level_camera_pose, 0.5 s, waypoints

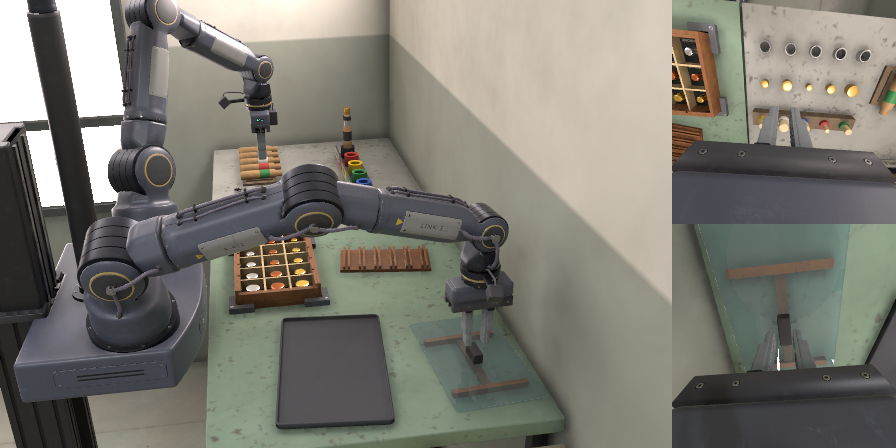R 234 778 1144, 0 100 1, -98 0 -19, 22. L -210 655 1820, 0 100 0, -13 0 99, 14. Base. Camera 840, -1 43 90, 100 3 0
R558695536500600501402500481022 L448664705500600500487500599014 B500500500

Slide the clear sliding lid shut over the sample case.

R558697536500600501402500481030
